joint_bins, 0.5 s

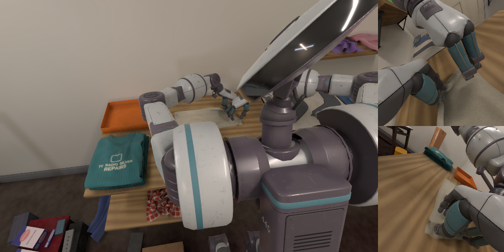R joints 102 50 -96 97 113 -47 -58, 677 -123 836, 1 6 -100, 0 100 6, 36, tips 21 29 154, 30 85 155, 6 86 155. L joints 99 19 -90 69 106 -52 -51, 784 -101 807, 0 -1 -100, 1 100 -1, 0, tips 22 -49 153, 30 -66 155, 7 -61 153. Torso joints 454. Base. Camera -178 213 1660, 71 -3 -71, -11 -99 -6

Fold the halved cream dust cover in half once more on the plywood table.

117 128 134 116 146 131 103 48 128 135 126 128 123 126 128 124 127 128 128 128 128 128 128 128 0 128 128 128 128 128 128 128 128 128 128 128 128 128
